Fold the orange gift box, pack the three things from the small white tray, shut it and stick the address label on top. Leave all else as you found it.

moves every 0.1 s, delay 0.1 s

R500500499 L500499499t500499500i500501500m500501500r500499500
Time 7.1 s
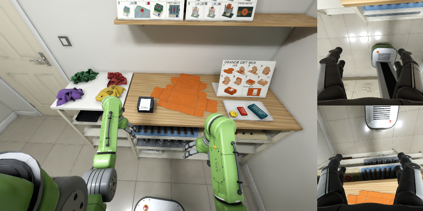C548 R549654305500600500401500513126t518426647i518574647m482574647r482426647e549619233 L446670345500600500599500487126t518574647i518426647m482426647r482574647e450622269 E507549

R508505499499500496500t500506500i500494500m500494500r500506500 L500499501t500494500i500506500m500506500r500494500
R520513499498499489500t500512500i500489500m500489500r500511500 L499499505t500488500i500512500m500512500r500488500
R536520501498497480500t500511500i500489500m500489500r500511500 L498500511501500500500t500489500i500512500m500512500r500488500
R550524503498496472500t500509499i500489499m500489499r500511499 L498499516502501499500t500491500i500511500m500511500r500489500
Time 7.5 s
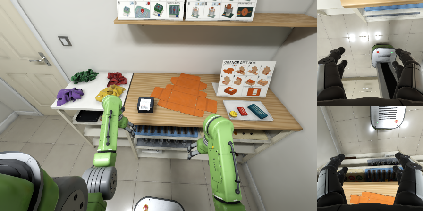C548 R558659306515599498402515511111t518437647i518564647m482564647r482436647e549621234 L445670348500600500599500487110t518563647i518437647m482437647r482563647e450622272 E507549

R557521507498494466500t500506500i500489500m500489500r500511500 L497498519502501499500t500494500i500511500m500511500r500489500
R559514511498491463500t500505500i500489500m500489500r500511500 L497497521502500499500t500495500i500511500m500511500r500489500
R556505517499488463500t500506500i500488500m500488500r500512500 L497497521502500499500t500495500i500511500m500511500r500489500
R550497523500485464500t500507500i500489500m500489500r500511500 L497497521503500499500t500493500i500511500m500511500r500489500
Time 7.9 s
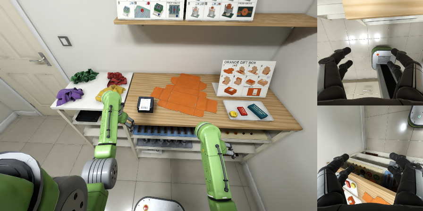C548 R583665310560580499420560498091t518444647i518551647m482551647r482449647e549629235 L444670356502600502599499486091t518556647i518449647m482449647r482551647e449621279 E507549

R540490531501482465500t500508500i500489500m500489500r500511500 L496496521503499499500t500492500i500511500m500511500r500489500
R531485538501480466500t500508500i500495500m500495500r500505500 L496495521503499499500t500491500i500512500m500512500r500488500
R520481545501478467500t500508500i500495500m500495500r500505500e500509504 L496496522503499499500t500491500i500512500m500512500r500488500
R510479550501475469500t500509500i500496500m500496500r500504500 L497495523503499499500t500491500i500505500m500505500r500495500
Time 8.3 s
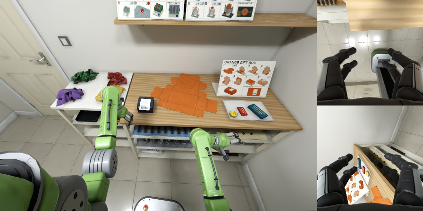C548 R598658327588543519461590481072t518454647i518542647m482542647r482458647e549635237 L443668366503600506599498487067t518546647i518463647m482463647r482537647e448619287 E507549

R499480554500473471500t500504500i500499500m500499500r500501500 L497495522504498498500t500492500i500505500m500505500r500495500
R489481557500472473500t500509499i500483497m500483497r500517497 L497494522504498498500t500490500i500504500m500504500r500496500
R479483559499471475500t500502500i500498500m500498500r500502500 L497495521504498498500t500496500i500507499m500507499r500493499
R472487557498470478500t500509499i500488498m500488498r500512498 L497494520504498498500t500484497i500526493m500526493r500474493
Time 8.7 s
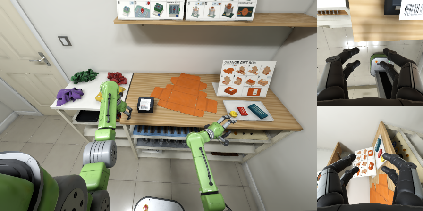C548 R595650352584509553507596473053t518462646i518531646m482531646r482469646e549638242 L442666376506599510599495490051t518535647i518469647m482469647r482531647e446616294 E507549

R466491554498471480500t500500501i500506501m500506501r500494501 L497495520504498497500t500496500i500501500m500501500r500499500
R461495552497471482500 L497494520504498497500t500488498i500510498m500510498r500490498
R457499550495471483500t500497500 L498494519504498497500t500504501i500487503m500487503r500513503
R454502547494471485500 L498494519504497497500
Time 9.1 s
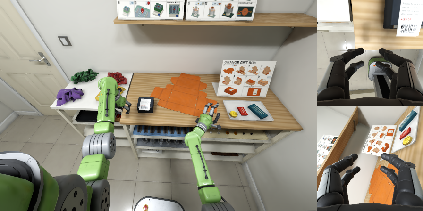C548 R578647375557493582542588478057t518463647i518536646m482536646r482464646e548640248 L441664385510598515599491492031t518525646i518479645m482479645r482521645e444614300 E507549

R452505543493471486500i500502500m500502500e500500509 L498494519505497497500e496499513
R450508541492471486500r500499500 L498494520505497497500
R448511538491470487500 L498493521505497496500
R446513535489469487500 L498493522506497496500
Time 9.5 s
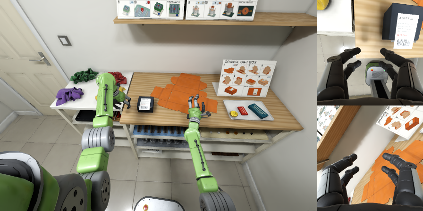C548 R556650394519496598565575491059t518462646i518538646m482538646r482463647e548640256 L440661394514597522599487496046t518531647i518469647m482469647r482531647e442611305 E507549

R446517530487468487500 L499493523507497495500
R447519526485468487500 L499492524507497495500
R452519520483468486500 L499491525508496494500
R457518514481468486500 L499491526509496494500
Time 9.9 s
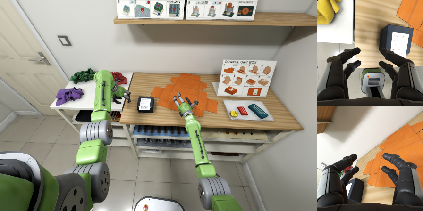C548 R533659406476516596579561509059t518462646i518538646m482538646r482463646e549636269 L439659405520593531598479499046t518531647i518469647m482469647r482531647e440608310 E507549

R466515507479469485500 L499491527510496493500
R475511501477471484500 L499489528510495493500
R486505494476473483500 L498489527511495493500
R497498488475475482500 L498488527512495493500
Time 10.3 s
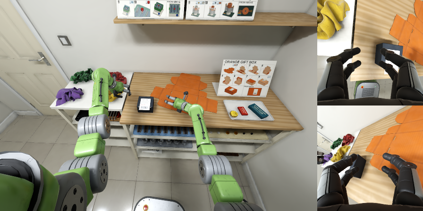C548 R520665406449551569584548526059t518462646i518538646m482538646r482463646e550624285 L439655418527585545595469502046t518531647i518469647m482469647r482531647e438606314 E507549

R505493485477480483500 L498489524510495493500
R509488486482485486500 L499490518509496495500
R508491489488491491500 L499493510506498497500
R505493494494496496500
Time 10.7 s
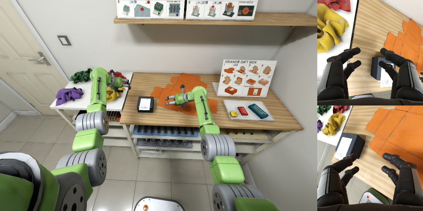C548 R523663401449575542586539534059t518462646i518538646m482538646r482463646e552610296 L438651427530577556592462503046t518531647i518469647m482469647r482531647e436605316 E507549

hold
hold
R500499498
hold
hold
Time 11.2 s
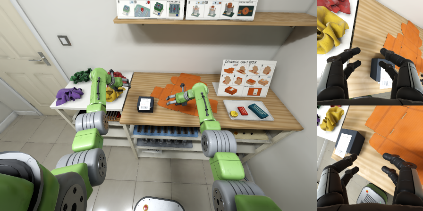C548 R523663400450577540586539534059t518462646i518538646m482538646r482463646e552609297 L438651427531577556592461503046t518531647i518469647m482469647r482531647e436605316 E507549

L502498497
hold
hold
hold
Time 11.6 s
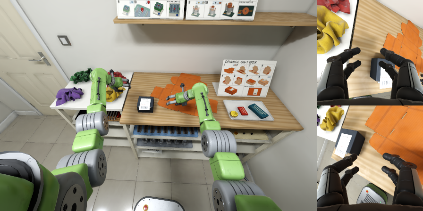C548 R523663400450577540586539534059t518462646i518538646m482538646r482463646e552609297 L438651427531577556592461503046t518531647i518469647m482469647r482531647e436605315 E507549

hold
hold
B504497499
B511491497
B520484494
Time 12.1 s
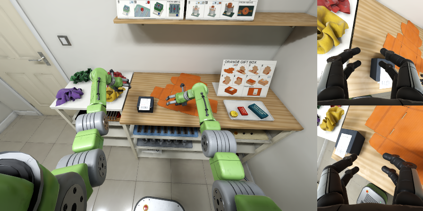C548 R523662401450577540586539534059t518462646i518538646m482538646r482463646e554609299 L439650427531577556592461503046t518531647i518469647m482469647r482531647e438605317 E507549

B527478492
B534472490
B539467489
R502500499 B544464488
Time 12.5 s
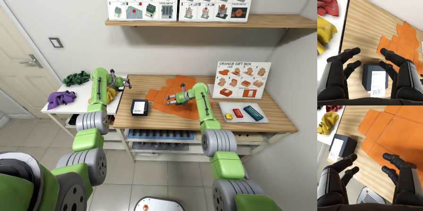C548 R524663401450577540586539534059t518462646i518538646m482538646r482463646e556609301 L439651428531577556592461503046t518531647i518469647m482469647r482531647e440605319 E507549

B546462487
B547460486
L500498497 B548460486
B547462486
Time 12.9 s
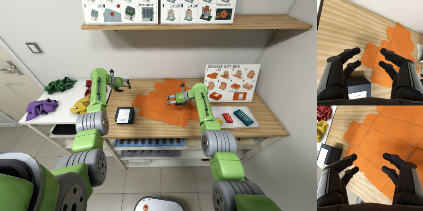C548 R523663400450577540586539534059t518462646i518538646m482538646r482463646e555609299 L438651427531577556592461503046t518531647i518469647m482469647r482531647e439605318 E507549

B544464487
B539467488
B535471490
B528477492
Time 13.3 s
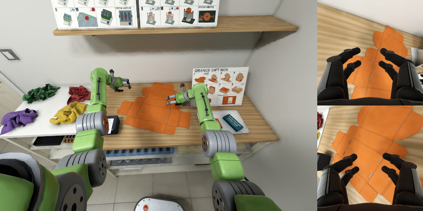C549 R523663400449577540586539534059t518462646i518538646m482538646r482463646e552609297 L438651426530577556592462503046t518531647i518469647m482469647r482531647e437605316 E507549

B521483494
B512490496
hold
hold
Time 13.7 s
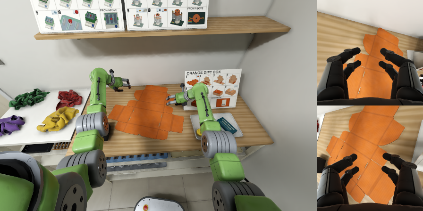C549 R522663399449576540585539534059t518462646i518538646m482538646r482463646e550609296 L438651426530577556592462503046t518531647i518469647m482469647r482531647e435605314 E507549

B500500500
R499501498 L499502498
R502510500e500507504 L502509500e500506504
R503519501e500516503 L504517501e500515503
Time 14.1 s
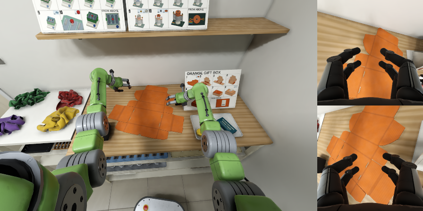C548 R523663400450577540586539534059t518462646i518538646m482538646r482463646e553610298 L439651427531577556592461503046t518531647i518469647m482469647r482531647e437606316 E507549

R502525500e500521503 L503524500e500521502
R501523499e500521503 L501523499e500521502
R500521497e500521502 L499522497e500521502
R500518497e500520502 L499518497e500520502
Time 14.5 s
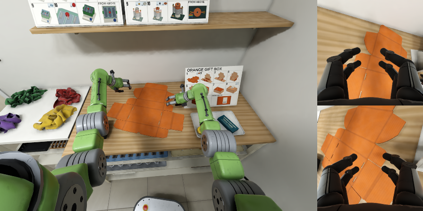C548 R523664400449577540586539534059t518462646i518538646m482538646r482463646e551610297 L438652427531577556592461503046t518531647i518469647m482469647r482531647e436606315 E507549

R500513498e500518502 L500513498e500517502
R501506498
hold
hold
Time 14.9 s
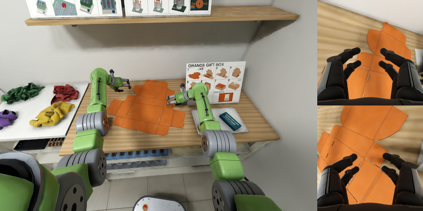C548 R523663400450577540586539534059t518462646i518538646m482538646r482463646e552609297 L438651427531577556592461503046t518531647i518469647m482469647r482531647e436605316 E507549

L501500497
hold
E498502
E487513
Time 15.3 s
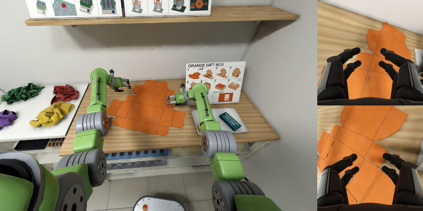C548 R523663400449577540586539534059t518462646i518538646m482538646r482463646e552609298 L438651427530577556592461503046t518531647i518469647m482469647r482531647e436605315 E507549

E474528
E469533
E477525
hold
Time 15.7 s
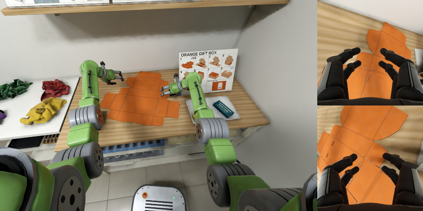C554 R507661403446577535582539542059t518462646i518538646m482538646r482463646e545607303 L420649421525577559592461512046t518531647i518469647m482469647r482531647e428603310 E502554

hold
hold
hold
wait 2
R497507498 L499515498
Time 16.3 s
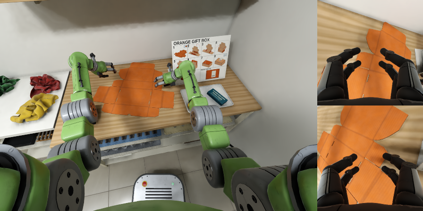C556 R502661403445577533581539544059t518462646i518538646m482538646r482463646e543607305 L415649419523577560591461514046t518531647i518469647m482469647r482531647e426603309 E500556

R494513497500499500500 L497531497
R495511497 L496540497500499500500
R498503499 L496536498
R500505498 L498527497
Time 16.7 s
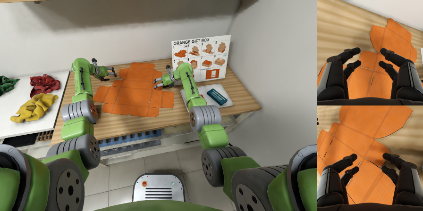C556 R500665403445577533581539545059t518462646i518538646m482538646r482463646e542608305 L413663419523577559591461514046t518531647i518469647m482469647r482531647e425606309 E500556

R501509497 L500517496
R501511497 L501510497
R501511497 L502509497
R498507495 L504506494
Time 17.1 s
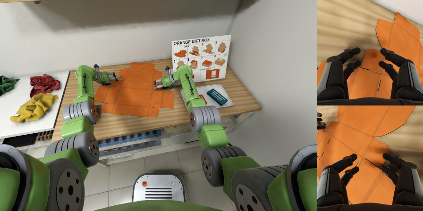C556 R500669403445577533580539545059t518462646i518538646m482538646r482463646e542609306 L413669419523577560591461514046t518531647i518469647m482469647r482531647e425607310 E500556

R497503493 L506503491
R501503494 L509502491
R508503498 L511502492
R512503501 L513502493m500497501
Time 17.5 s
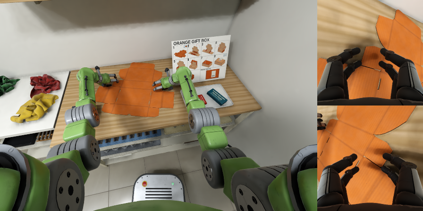C556 R500669402445577533581538545059t518462646i518538646m482535646r482463646e543610305 L415670417523577560591462514046t518531647i518469647m482471646r482531647e427611307 E500556

R514502502m500505501 L514502492
R515501502m500507501 L516502490
R516501502m500509502 L516503486m500498500
R513501501m500509502 L513503482
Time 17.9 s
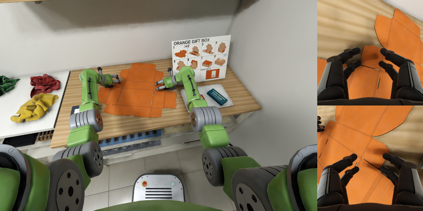C556 R505669403445577533581539545059t518462646i518538646m482533646r482463646e545609306 L420670414522577560591462515046t518531647i518469647m482469647r482531647e431615302 E500556

R509501499m500510502 L510503478
R505502497m500511501 L506502475500501499500m500497501
R502502495500499500500m500512501 L503502472500503500500
R501503493499497499500m500512501 L502502471499506500500m500496501
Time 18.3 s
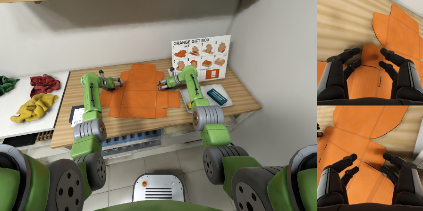C556 R508669404444576533580539546059t518462646i518538646m482535647r482463646e546609306 L423670404523576560592462513046t518531647i518469647m482470646r482531647e433621292 E500556

R500503491499496499500m500511501 L502503472499508500500
R499504489499496499500m500510501 L500504469498509501500
R498504486499495500500m500510501 L500504464498510502500m500493500
R498504480498494500500 L500503462498511501500
